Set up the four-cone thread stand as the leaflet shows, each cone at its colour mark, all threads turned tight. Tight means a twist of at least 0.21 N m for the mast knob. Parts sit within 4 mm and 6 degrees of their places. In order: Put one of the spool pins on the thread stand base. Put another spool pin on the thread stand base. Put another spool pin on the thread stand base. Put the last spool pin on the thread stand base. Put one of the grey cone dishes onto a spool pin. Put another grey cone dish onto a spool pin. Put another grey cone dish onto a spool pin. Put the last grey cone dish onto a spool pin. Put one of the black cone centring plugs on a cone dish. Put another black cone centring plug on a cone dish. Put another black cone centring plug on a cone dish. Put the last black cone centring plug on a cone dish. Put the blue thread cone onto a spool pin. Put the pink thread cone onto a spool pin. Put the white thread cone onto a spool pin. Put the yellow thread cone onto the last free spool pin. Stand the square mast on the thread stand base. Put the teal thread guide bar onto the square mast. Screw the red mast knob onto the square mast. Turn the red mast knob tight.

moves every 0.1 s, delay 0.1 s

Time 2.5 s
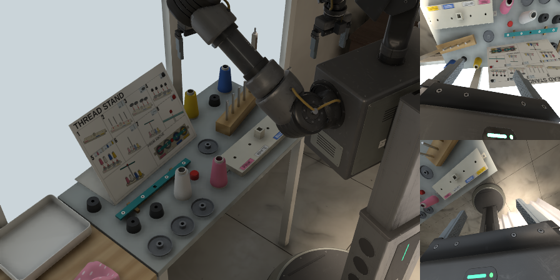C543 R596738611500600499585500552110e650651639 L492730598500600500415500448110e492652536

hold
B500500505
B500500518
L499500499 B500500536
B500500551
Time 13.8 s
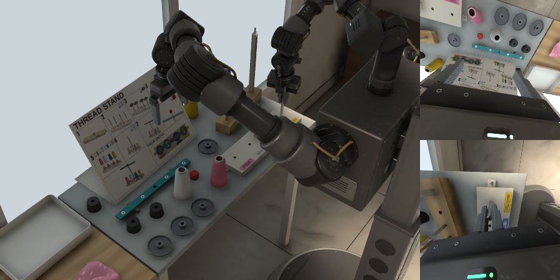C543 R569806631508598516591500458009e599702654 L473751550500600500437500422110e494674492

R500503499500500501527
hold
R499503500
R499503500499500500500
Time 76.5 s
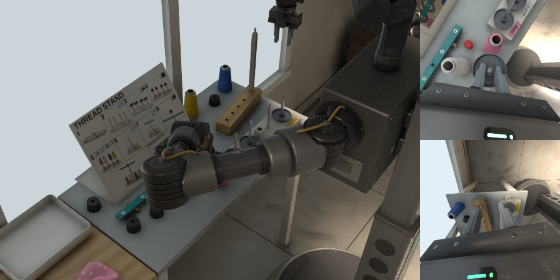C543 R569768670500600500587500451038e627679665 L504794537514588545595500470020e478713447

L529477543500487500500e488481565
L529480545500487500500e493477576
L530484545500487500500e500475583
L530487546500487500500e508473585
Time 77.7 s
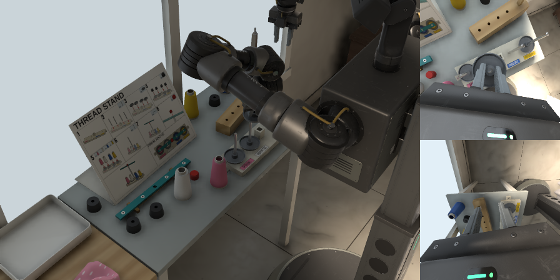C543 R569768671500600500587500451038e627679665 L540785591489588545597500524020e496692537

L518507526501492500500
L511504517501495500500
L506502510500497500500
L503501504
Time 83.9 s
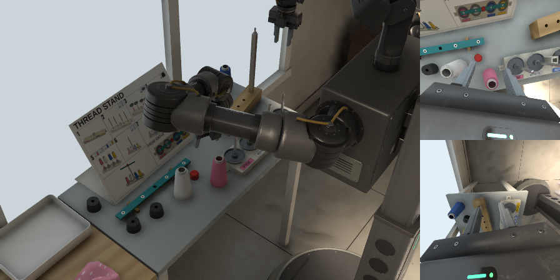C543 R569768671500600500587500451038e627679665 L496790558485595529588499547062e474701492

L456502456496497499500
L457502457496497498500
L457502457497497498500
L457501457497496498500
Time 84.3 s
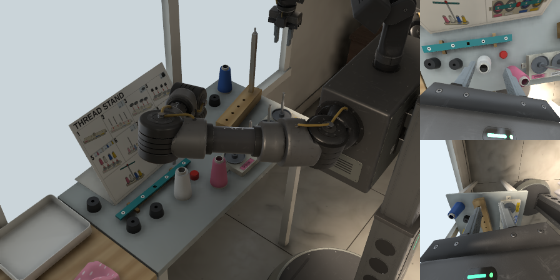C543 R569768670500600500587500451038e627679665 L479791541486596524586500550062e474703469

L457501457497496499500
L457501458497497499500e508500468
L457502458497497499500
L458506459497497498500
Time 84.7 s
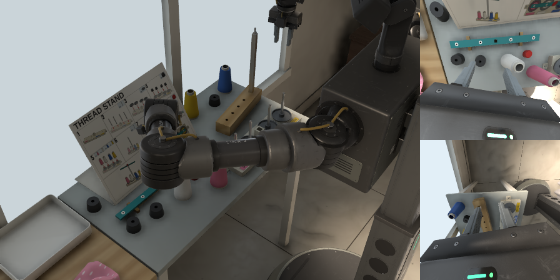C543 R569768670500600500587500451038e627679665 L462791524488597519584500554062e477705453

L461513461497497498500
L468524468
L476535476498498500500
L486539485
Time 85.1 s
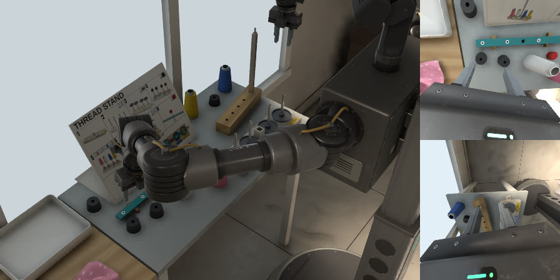C543 R569768670500600500587500451038e627679665 L446796509490598516582499557062e478707446

L493535493
L498526498
L500516500500500500500
L500508500
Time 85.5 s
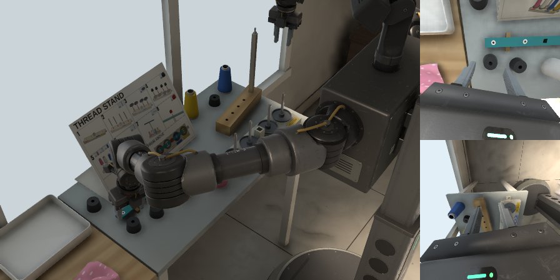C543 R569768670500600500587500451038e627679665 L442810504490598514581500558062e478714448

Le499498502
hold
hold
hold
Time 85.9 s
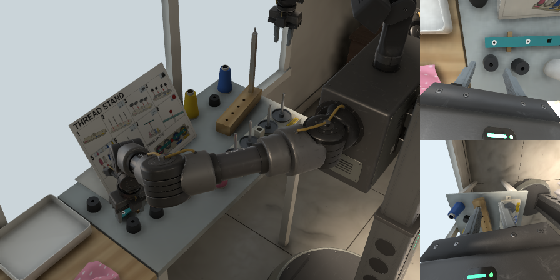C543 R569768670500600500587500451038e627679665 L442812504490598514581500558062e477714449

L501504501
L502510501
L502519502
L501524502
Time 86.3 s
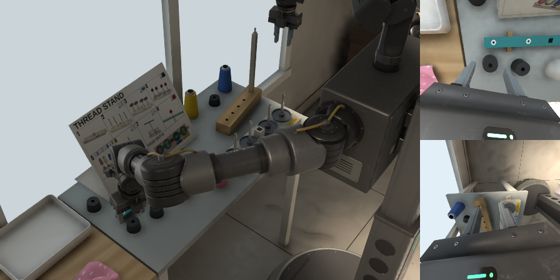C543 R569768670500600500587500451038e627679665 L442815505490598514581500558062e477715449

L501524500
L500519500
L500512500
L500507500
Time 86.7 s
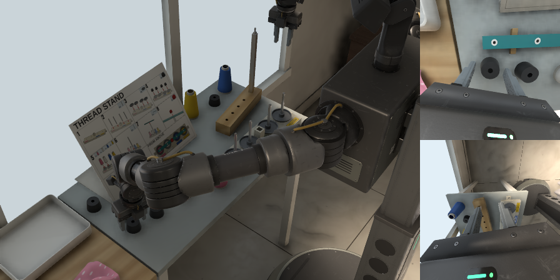C543 R569768670500600500587500451038e627679665 L443823505490599514581500558062e477720452

hold
hold
hold
L501500500500500500473
hold
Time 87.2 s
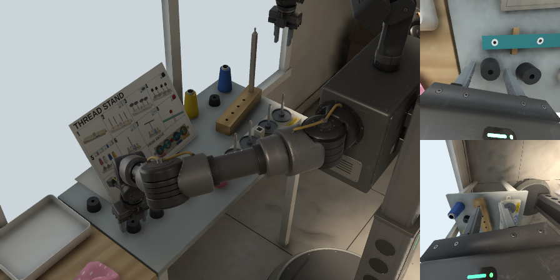C543 R569768670500600500587500451038e627679665 L442825505490598514582500558062e476721452

hold
hold
hold
hold
L500496500500500500492
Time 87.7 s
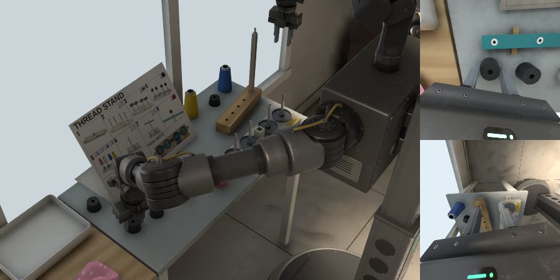C543 R569768670500600500587500451038e627679665 L443825505490598514582500558042e477721452

L500489500
L503478502
L508465506
L517459514
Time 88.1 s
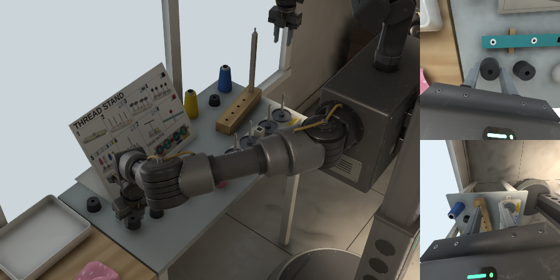C543 R569768670500600500587500451038e627679665 L443819506490598514581500558042e477719451

L527459522e500478500
L535463528e498479507
L539466531
L541470532
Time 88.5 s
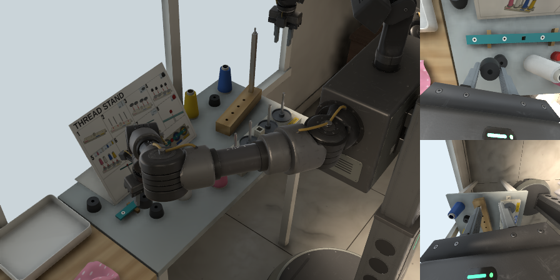C543 R569768670500600500587500451038e627679665 L454803514490598515581500558042e477711450

L542471534
L543474534
L544476535e495482538
L546480536e496482544
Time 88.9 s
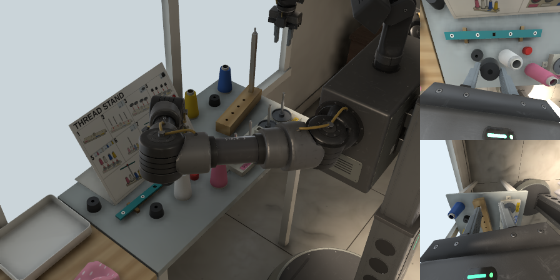C543 R569768670500600500587500451038e627679665 L471792527490598514581500558042e475705459

L546483537e497483547
L547487537
L547489538
L548494538e506488561
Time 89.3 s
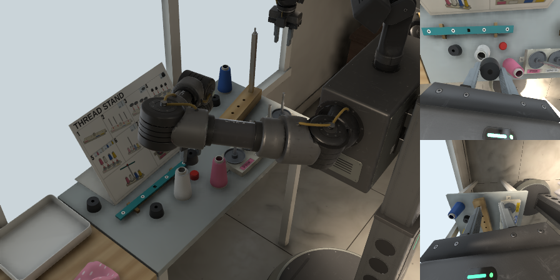C543 R569768671500600500587500451038e627679665 L487786540490598514581500558042e474698477

L548497538e512481564
L547500537e517484565
L545502536e519490561
L541504531
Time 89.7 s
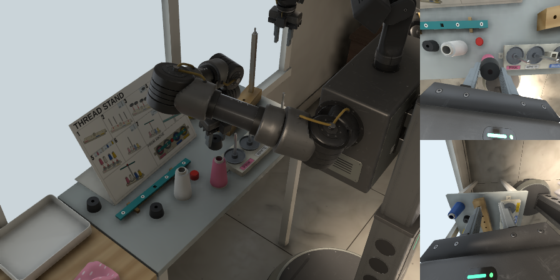C543 R569768671500600500587500451038e627679665 L508785557490598514581500558042e478692502

L532503524
L521502516
L512501510
L506500504
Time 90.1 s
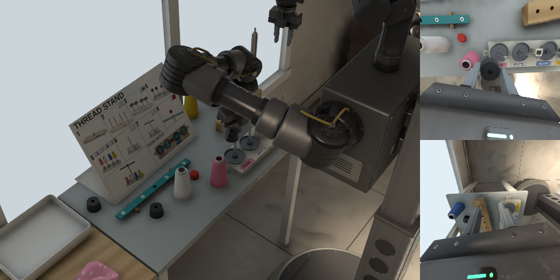C543 R569768671500600500587500451038e627679665 L519786566490598514581500558042e485692520

L502500501
hold
L500500500
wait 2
L501500506
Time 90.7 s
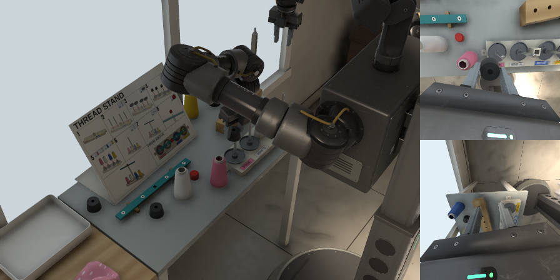C543 R569768671500600500587500451038e627679665 L520786567490598514581500558042e486692521

L503501514
L505502522
L506503525
L505507518
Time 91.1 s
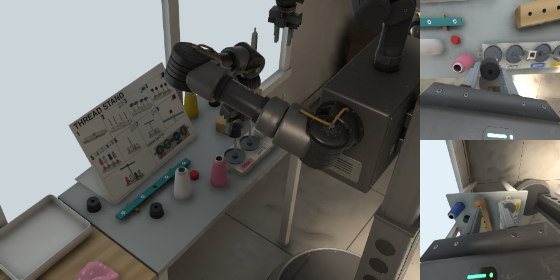C543 R569768670500600500587500451038e627679665 L522787573490599514581500558042e488693525

L503512509
L501513502
L499512500
L500515500
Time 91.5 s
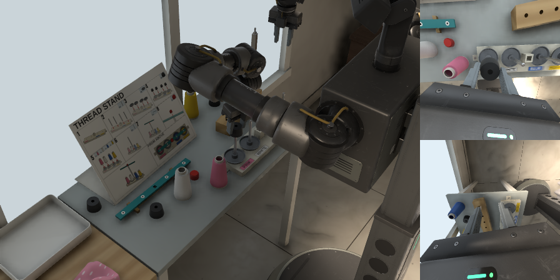C543 R569768670500600500587500451038e627679665 L523791576490598514581500558042e489696530

L500520500
L501526500
L500530500e501521506
L500534499
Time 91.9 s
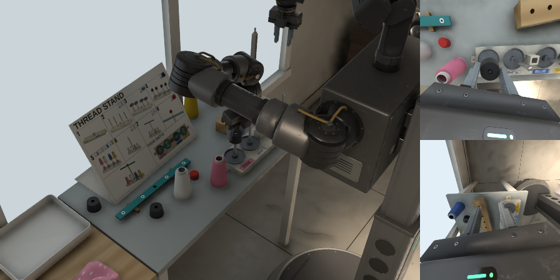C543 R569768671500600500587500451038e627679665 L523798577490598514581500558042e489703531

L500533500
L500528500
L500522500
L500514500
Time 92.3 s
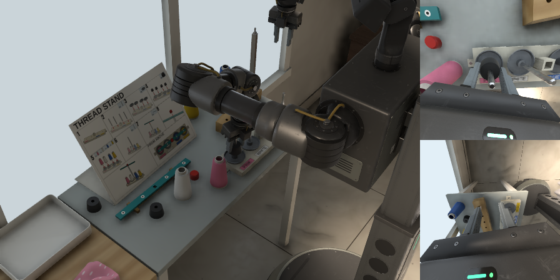C543 R569768670500600500587500451038e627679665 L523811576490599514582500558042e489712533

L500509499
hold
hold
hold
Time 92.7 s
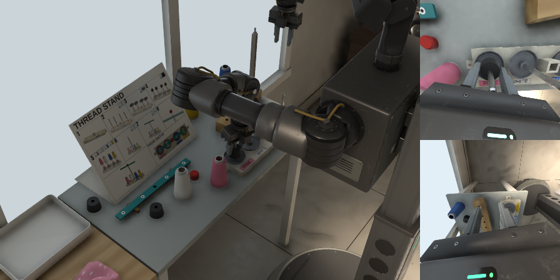C543 R569768670500600500587500451038e627678665 L523815577490598515582500558042e489715533

L500503499499500500520
hold
hold
hold
L500498500
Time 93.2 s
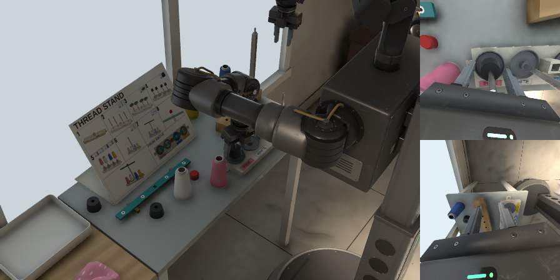C543 R569768671500600500587500451038e627679665 L523816576490599514582500558062e490716533

L500493500
L500485500
L500471500
L499458499
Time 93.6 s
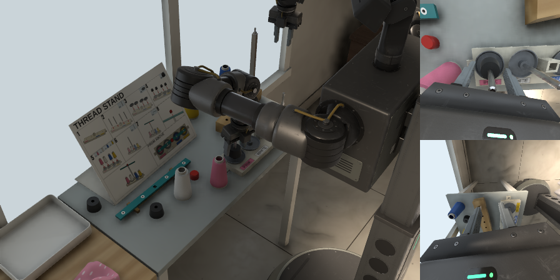C543 R569768671500600500587500451038e627679665 L523813576490599514582500558062e490714533

L494450494
L488449488e492457478
L478455480e487462466
L471465473e483469456
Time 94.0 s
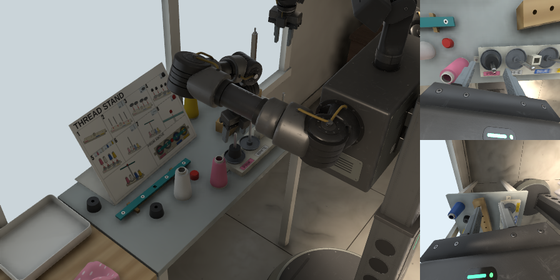C543 R569768671500600500587500451038e627679665 L521797575490598514582500558062e487699528

L464475467
L459484463
L457491462
L457496461
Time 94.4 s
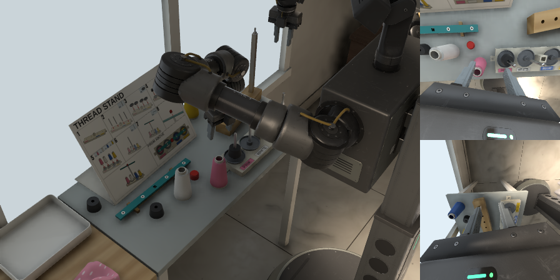C543 R569768670500600500587500451038e627679665 L507784562490598514582500558062e480691509

L457500461500500500500e489504443
L457505461e491507442
L458509462e494511445
L459514462e497514451
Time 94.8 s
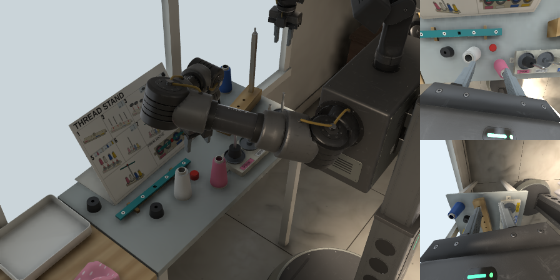C543 R569768671500600500587500451038e627679665 L490783547490598514582500558062e475692485

L458517463e499516454
L460520464e501517459
L461524465e502518463
L463529466e503518468
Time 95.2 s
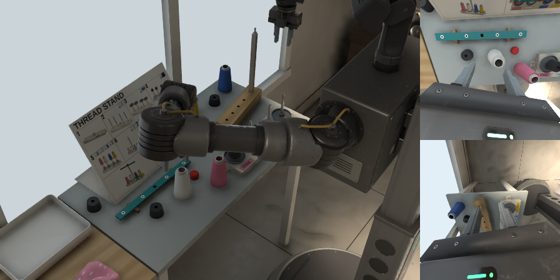C543 R569768670500600500587500451038e627679665 L473790532490599514582500558062e475698466

L469535472
L476539478
L485535487
L493528494
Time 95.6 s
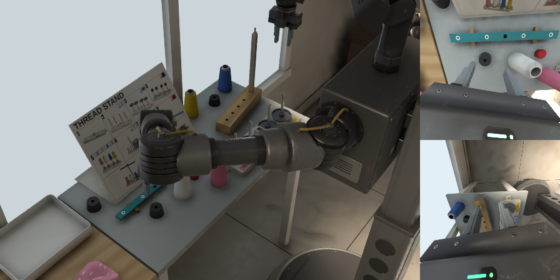C543 R569768670500600500587500451038e627679665 L461803520491599514582500558062e475707457

L499518499
L500511500
hold
hold
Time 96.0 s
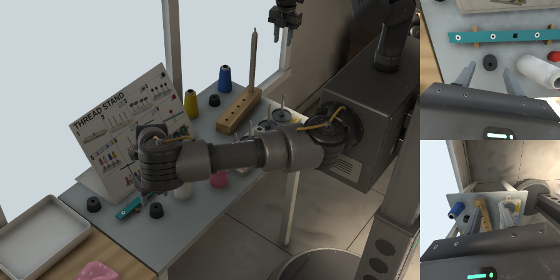C543 R569768670500600500587500451038e627679665 L459812519490599514582500558062e475712457

hold
L501504501
L501510501
L501519501
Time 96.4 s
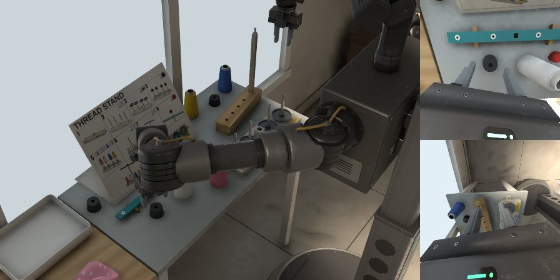C543 R569768670500600500587500451038e627679665 L459813519490599514582500558062e475712458

L500525501
L500524500
L500519500
L500512500
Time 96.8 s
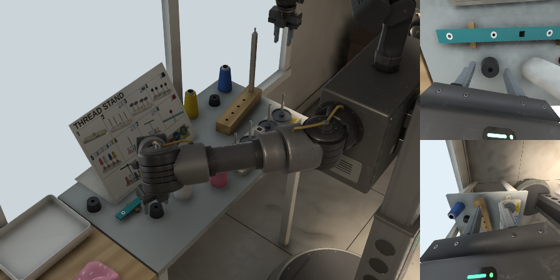C543 R569768670500600500587500451038e627679665 L459822519490599514582500558062e474717460

L501507500
hold
hold
hold
L500500500500500500473
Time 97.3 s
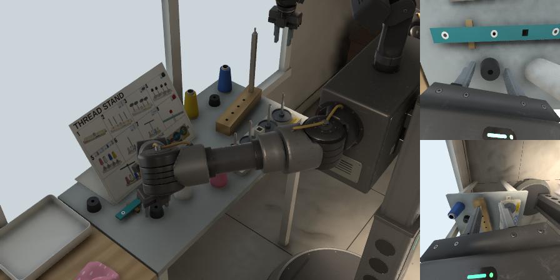C543 R569768670500600500587500451038e627679665 L459825519490599514582500558062e474719461

hold
hold
hold
hold
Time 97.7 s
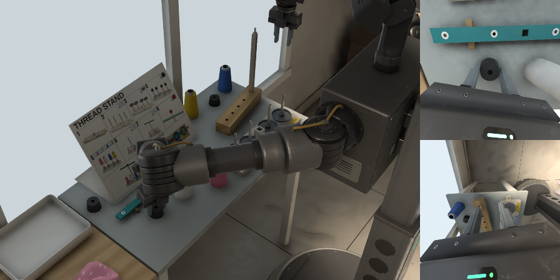C543 R569768670500600500587500451038e627679665 L459825519490599514582500558042e474719461

hold
L500496500500500500493
L500489500
L500475500e500483495
L500460500500500500504e502474490
L502449502e503470489
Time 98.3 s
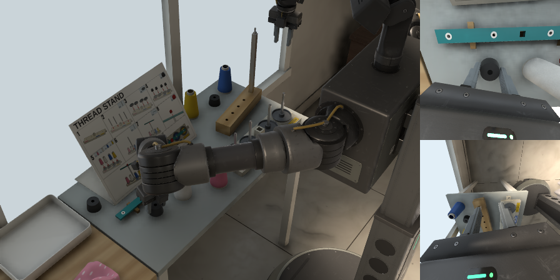C543 R569768670500600500587500451038e627679665 L459820519490598514582500558042e474716460

L506445505e503470491
L514448511e502472499
L523455520e500474511
L533469528e497482522
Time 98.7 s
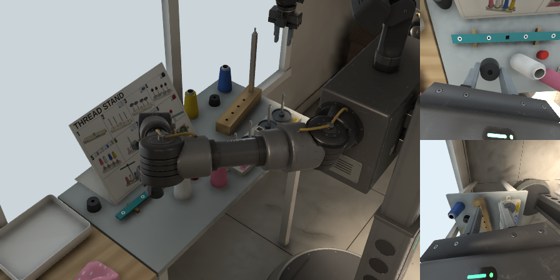C543 R569768670500600500587500451038e627679665 L461800521490598515582500558042e476705457

L540480535e496484536
L545488539
L547492540
L547493540
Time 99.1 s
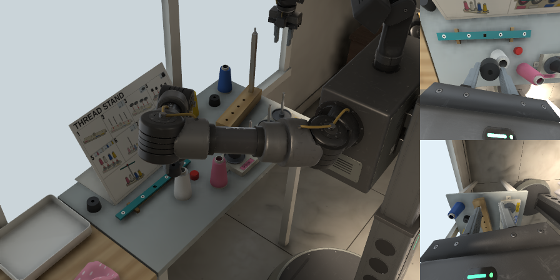C543 R569768670500600500587500451038e627679665 L476790534490598514581500558042e474698469

L547494539
L547494540e507490559
L547493540e511488560
L547493540e515489560
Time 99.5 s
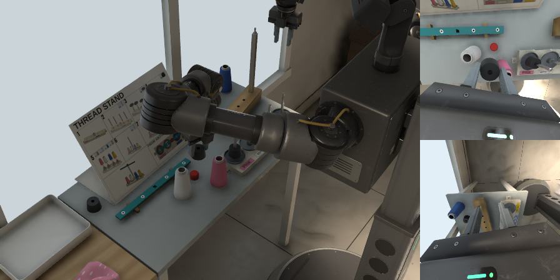C543 R569768670500600500587500451038e627679665 L495788550490598514581500558042e475695491

L547493539e519492559
L547494539e524493559
L546493539e527494556
L545493539e531493553
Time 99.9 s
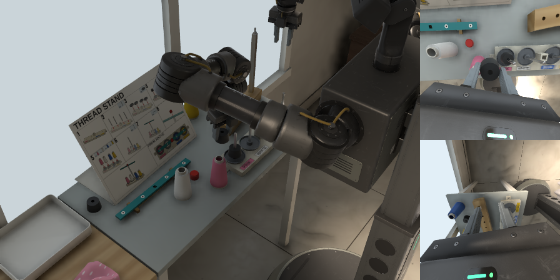C543 R569768671500600500587500451038e627679665 L513785565490599514582500558042e483691516

L543494536
L537497531
L526503522
L515507513
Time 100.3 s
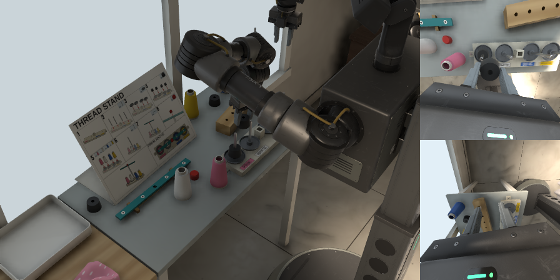C543 R569768671500600500587500451038e627679665 L530783580490599514581501558042e495689535

L506508505
L501506501
hold
hold
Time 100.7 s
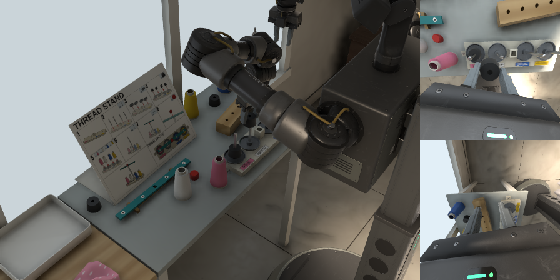C543 R569768671500600500587500451038e627679665 L534786583490598514581500558042e498692540

hold
hold
hold
L502500506
L503501514
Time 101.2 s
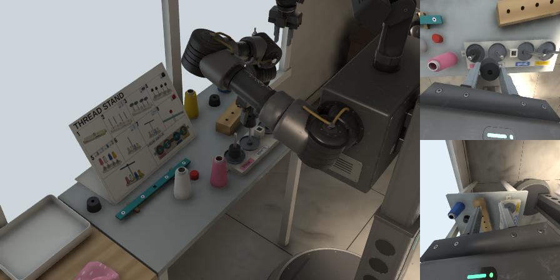C543 R569768671500600500587500451038e627679665 L534786583490598514582500558042e498692540

L505502521
L505504524
L504508518
L501511509
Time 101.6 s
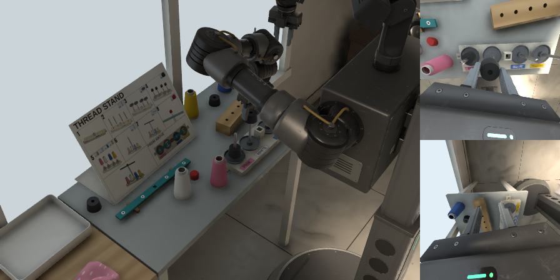C543 R569768671500600500587500451038e627679665 L536787590490599514582500558042e502694544

L500512502
L500513500
L501515499
L501519500
